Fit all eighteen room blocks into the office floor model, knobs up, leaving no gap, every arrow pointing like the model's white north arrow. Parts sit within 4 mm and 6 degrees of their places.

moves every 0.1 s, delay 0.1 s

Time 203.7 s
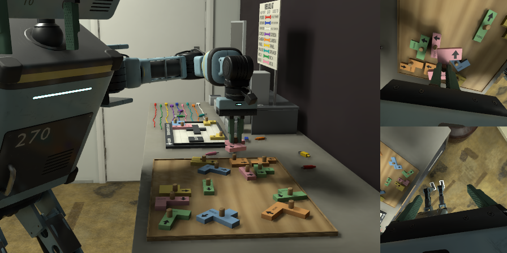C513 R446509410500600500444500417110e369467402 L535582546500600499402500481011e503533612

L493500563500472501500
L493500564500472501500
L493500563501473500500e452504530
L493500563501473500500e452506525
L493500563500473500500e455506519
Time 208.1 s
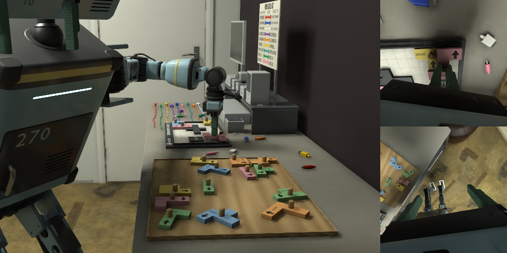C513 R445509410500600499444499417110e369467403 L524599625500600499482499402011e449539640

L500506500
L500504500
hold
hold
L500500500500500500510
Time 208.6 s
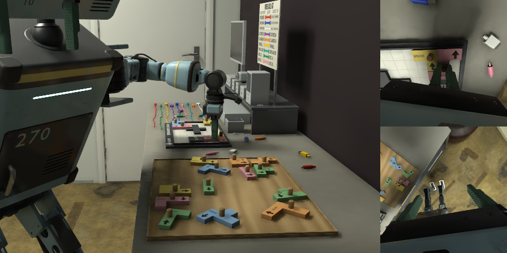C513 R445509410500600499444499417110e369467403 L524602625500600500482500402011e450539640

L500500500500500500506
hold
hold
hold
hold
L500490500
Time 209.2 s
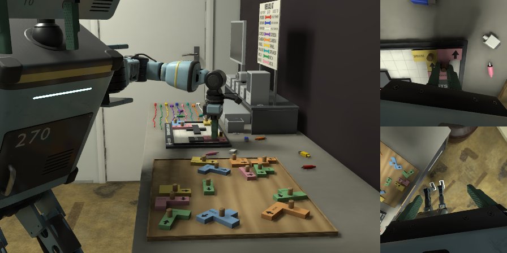C513 R445509410500600499444499417110e369467403 L524602625500600500482500402017e450539640

L501479497500500500512
L503471486e506501499
L506467473500499500500
L510468459500497500500
L512473449500495500500
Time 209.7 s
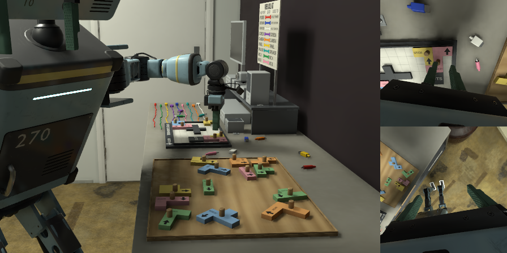C513 R445509410500600499444499417110e369468403 L526590619500600500482500402029e452538640

L514484442500494500500
L514493440500493500500
L514498439500493500500
L514500439499493500500
L514501438499493500500
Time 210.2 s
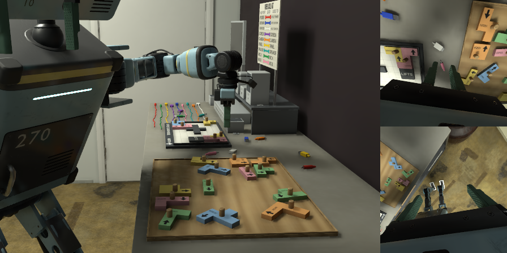C513 R446509410500600499444499417110e369468403 L534582589500600500493500400029e472535634

L514500438500493500500
L514500439500493500500
L515500439500493500500e545497462
L514501439500493500500e542495459
L514501439499493500500e538495456
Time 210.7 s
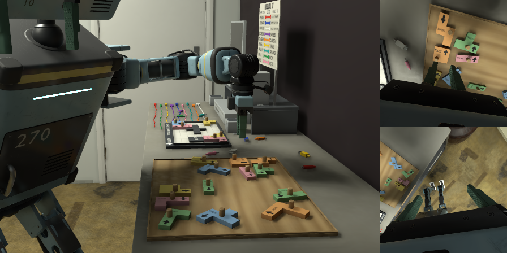C513 R445509410500600499444499417110e369467403 L542582556500600500507500400029e498534618

L514500439499493500500e534496454
L514499439500493499500e531496450
L514500439500493499500e528496445
L514501439500493500500
L514500439500493500500
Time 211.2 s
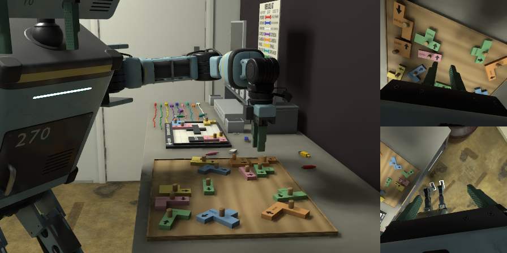C513 R445509410500600499444499417110e369467403 L551582523500600500520500402029e517531591

L514501439500493499500
L514505440499493499500
L514510442499493500500e505502438
L513516449500494500500e500504443
L511520457500495499500
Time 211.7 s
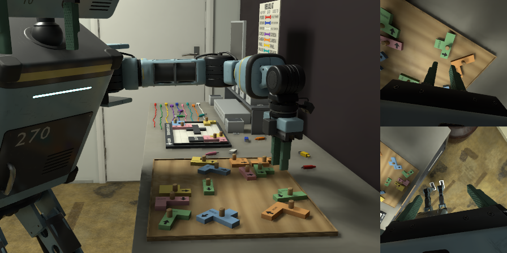C513 R445509410500600499444499417110e369467402 L559584491499600500533501406029e524532559

L507521471499497499500
L505519484499498499500
L503511494
hold
hold
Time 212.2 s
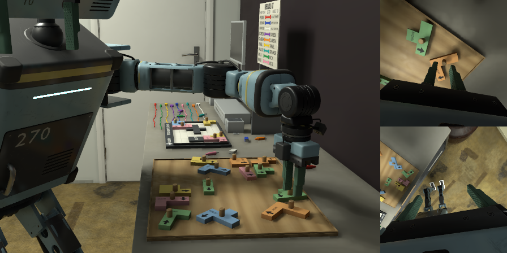C513 R446509410500600499444499417110e369467403 L562594476500600500538500408029e523536542

hold
hold
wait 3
L500506500
L500512499
L500517499
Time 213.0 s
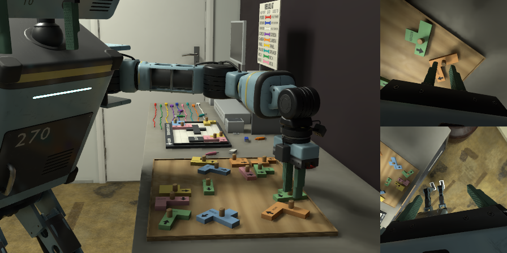C513 R445509410500600499444499417110e369467402 L563595476500600500538500408029e523537542

L500517499
L500514500
L500508500
L500504500
hold
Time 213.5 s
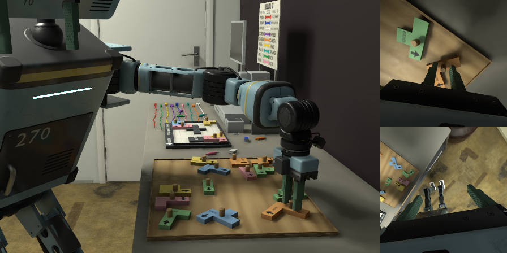C513 R445509410500600499444499417110e369467402 L563602476500600500538500408029e523541541

L500500500
L500500500500500500470
hold
hold
hold
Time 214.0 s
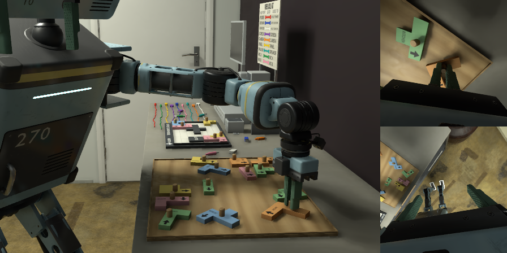C513 R445509410500600499444499417110e369467402 L563602476500600500538500408012e523541541

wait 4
L499500500
hold
hold
hold
L500489501
L500478503
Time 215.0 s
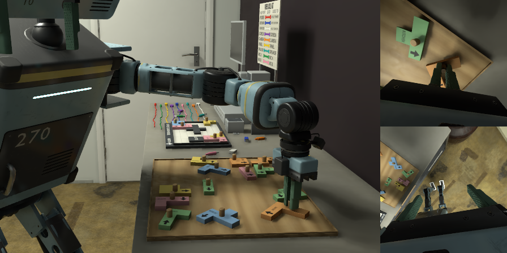C513 R445509410500600499444499417110e369467403 L562602476500600500538500408011e523541541

L497468512500502500500e504481516
L492465525500504500500
L488466541500510500500
L485472552500517501500
L483484558501523501500
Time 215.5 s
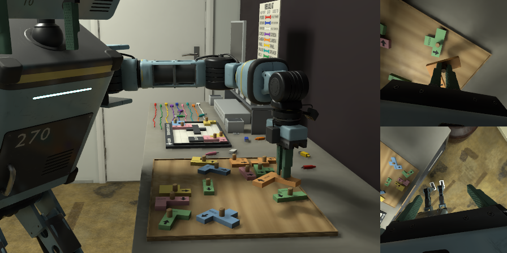C513 R445509410500600500444500417110e369467403 L558585489501600500528499404011e524533555

L481493561501527501500e492498562
L481499561501528501500e486498563
L481500562500528501500
L481500562500527501500
L481501563501528501500
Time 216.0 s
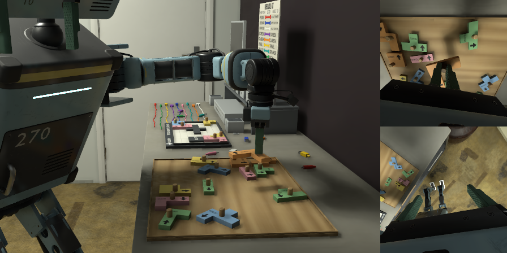C513 R445509410500600500444500417110e369467403 L548582521501600500479500402011e518531588

L481500563501528501500
L481500562501528501500
L481500562500528500500
L481500562500528500500
L481500561501527500500
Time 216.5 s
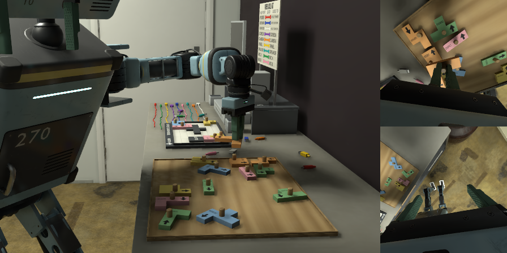C513 R446509410500600500444500417110e369467402 L537582555501600500433500425011e499534617

L482500561501527501500e450505536
L482500562501528501500e447507532
L481500561500528500500e445506526
L482499560500528500500e446505521
L481500561501528500500e447506516
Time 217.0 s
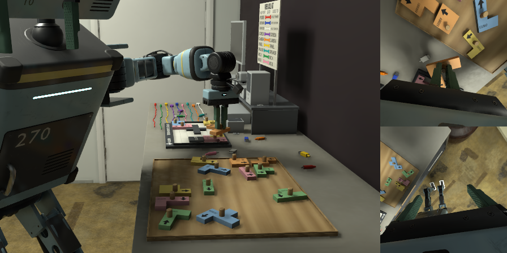C513 R445509410500600499444500417110e369467403 L526582587501600500405501468011e470536635

L482500561501528500500e451506511
L482500561501528500500e454504507
L482501562501528500500e458503504
L482503559500527500500e461502502
L484511552500524500500e469502500
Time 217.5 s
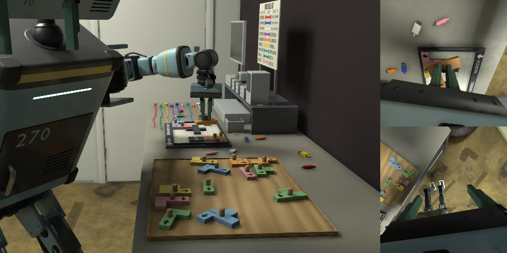C513 R445509410500600499444500417110e369467402 L515583620501600500402501518011e443539641

L487519544501520500500e477504499
L492521529501513500500
L496519515501507499500
L498512506
L499504501500500500500
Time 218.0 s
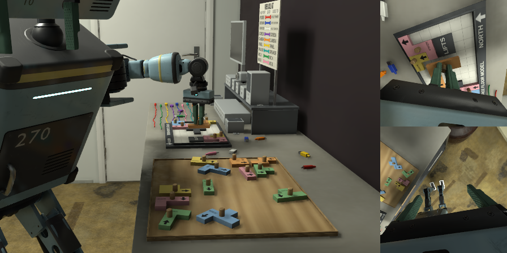C513 R446509410500600499444499417110e369467403 L509592637501600501410501543011e432540640

hold
hold
hold
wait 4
L501504502
L502509504499500501500
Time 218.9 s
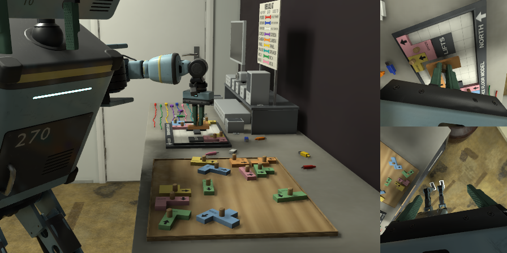C513 R445509410500600499444499417110e369467403 L509593637501600500410501543011e432541640

L502513503
L500513501
L499511500e499507500
L500508500e499506499
L500507500
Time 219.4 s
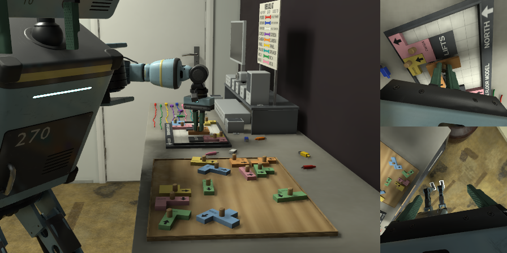C513 R445509410500600499444499417110e369467402 L510599638500600499410501543011e433542640

L499506500
L499504499
L499504498
hold
hold
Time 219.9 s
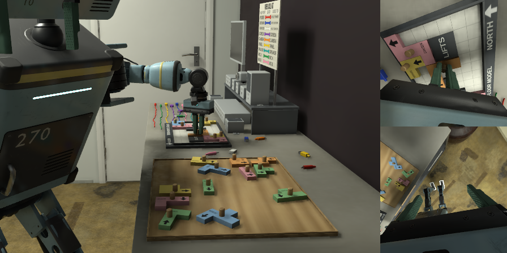C513 R445509410500600499444499417110e369467403 L509602638500600499410500543011e433543640

hold
L500500500500500500510
L500500500500500500506
hold
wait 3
L500490500
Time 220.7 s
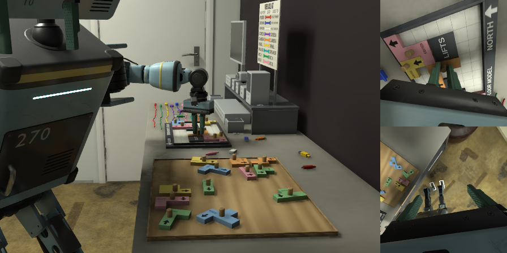C513 R445509410500600499444499417110e369467403 L509602638500600499410501543017e433543640

L500480498500500500512
L503472487e502494501
L506469475e508496501
L510469461500502500500e518495501
L512474451500504500500e524494501
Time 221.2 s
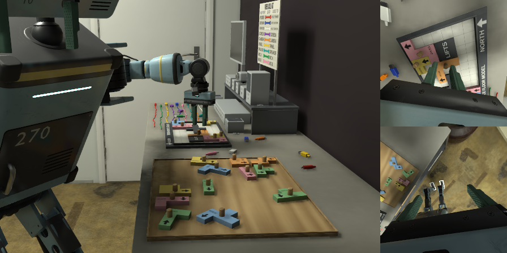C513 R445509410500600499444499417110e369467403 L511590632501600500410501543029e434540640

L513483445500506500500e530495500
L514492443500506501500e535497499
L514498441500506501500e542499496
L515500440499507500500
L515500441499507500500
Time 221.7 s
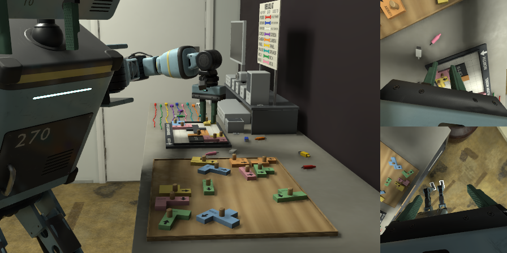C513 R445509410500600499444499417110e369467403 L518582603500600500414500552029e452538640

L514501441500506500500
L512500440500506500500
L510500440499506500500
L507500440499506500500
L504500440500507500500
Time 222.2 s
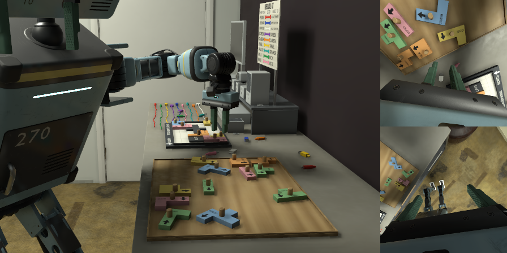C513 R446509410500600499444499417110e369467402 L526582571500600500421500561029e479535631

L500500439500507500500
L496500440499506500500
L494500440499506500500
L494500440500506500500e538494453
L494500440500507500500e535493448
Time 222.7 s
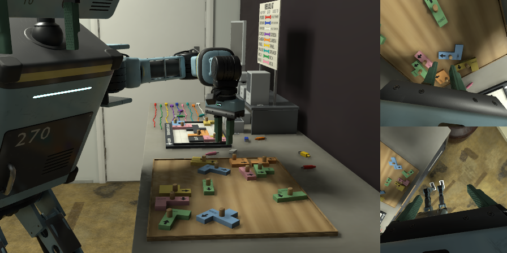C513 R445509410500600499444499417110e369467402 L526582538500600500429500571029e504533611

L494500439499507500500e530495446
L493500440500506500500e526498443
L494499439499506500500e521497441
L493501440500506500500e516497441
L494501440499506500500e511498442
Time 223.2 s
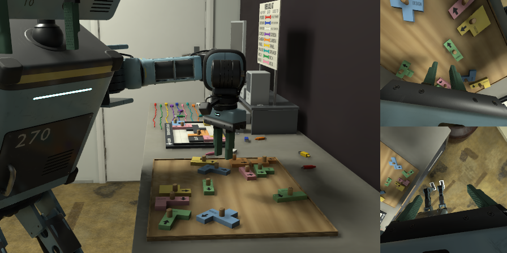C513 R445509410500600499444499417110e369467403 L524582505500600500438500579029e521531581

L494505440499507500500e506500440
L494510443500507500500
L494516450500506499500
L496522459499505499500
L498520472
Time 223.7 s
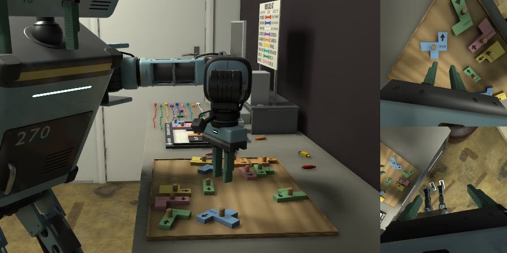C513 R445509410500600499444499417110e369467402 L521586474500600501448499585029e524532550

L499518484499501500500
L500510494
L500504498
hold
hold
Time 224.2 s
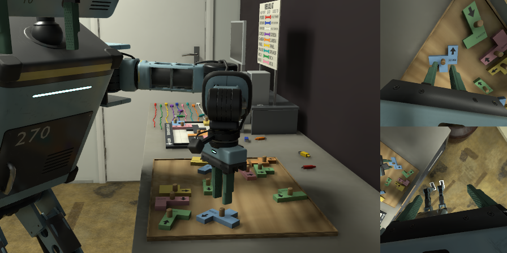C513 R445509410500600499444499417110e369467402 L520594465500600500450500587029e523536542

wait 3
L500506500
L500512499
L500517499
L500518500e500505498
L500514500
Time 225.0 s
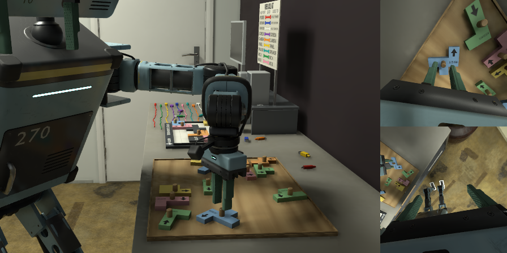C513 R445509410500600499444499417110e369467402 L521598465500600500450500587029e523538542

L500507500
L500503500
hold
hold
L500500500500500500470
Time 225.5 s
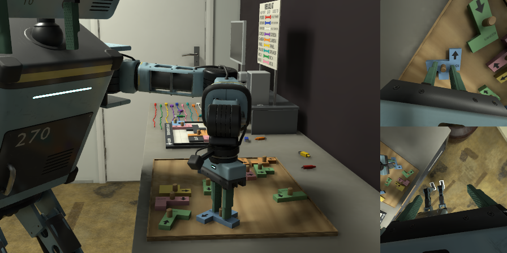C513 R445509410500600499444499417110e369467403 L520602465500600500450500587029e523539542

hold
hold
hold
hold
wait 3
L500489500
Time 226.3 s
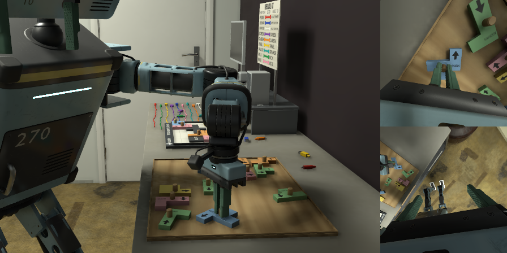C513 R445509410500600499444499417110e369467402 L520602465500600500450500587011e523539542

L501478502
L502469512500499500500
L502466526501497500500
L504466540500492500500
L506472552500487500500e503486552
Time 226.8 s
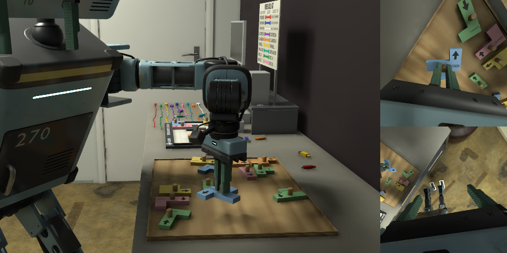C513 R445509410500600500444500417110e369467402 L521588473501600500447501585011e524534547

L507483559500482501500e499490558
L506493562501479501500e494495562
L506498563501478500500
L506501564501477501500
L506501564501477501500
